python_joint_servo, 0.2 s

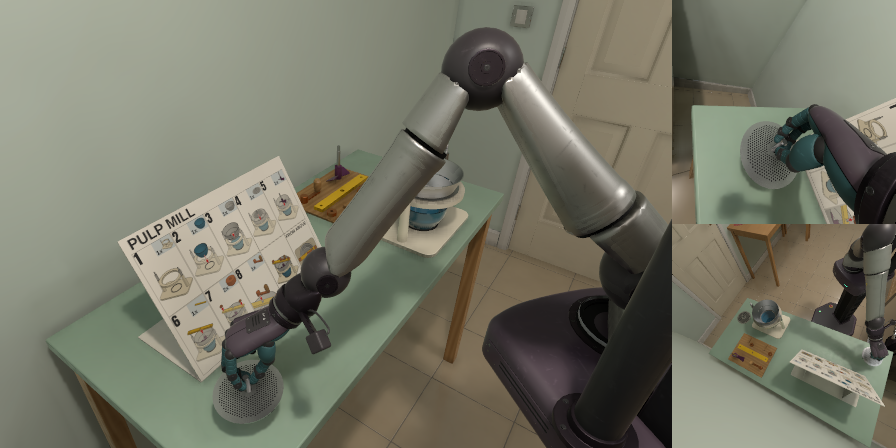R joints -47 49 24 102 -17 -8 -12, 227 536 90, 0 11 -99, 4 99 11, 0, tips 14 39 123, 24 57 125, 6 50 123, -10 41 57, -21 41 52. Torso joints 725. Base. Camera -265 530 719, 80 -23 -56, -27 -96 1
arm.servo_j([-0.824, 0.858, 0.425, 1.787, -0.304, -0.140, -0.217])
arm.gripper.move(0.000)
arm.move_thumb(0.014, 0.039, 0.123)
arm.move_index(0.024, 0.057, 0.125)
arm.move_middle(0.006, 0.050, 0.123)
arm.move_ring(-0.010, 0.041, 0.057)
arm.move_little(-0.021, 0.041, 0.052)
torso.move(0.725)
base.move(0.000, 0.000, 0.000)

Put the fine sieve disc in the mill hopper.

arm.servo_j([-0.823, 0.858, 0.426, 1.786, -0.305, -0.140, -0.217])
arm.move_thumb(0.017, 0.052, 0.119)
arm.move_index(0.022, 0.046, 0.121)
arm.move_middle(0.005, 0.047, 0.121)
arm.move_ring(-0.010, 0.042, 0.057)
arm.move_little(-0.021, 0.042, 0.051)
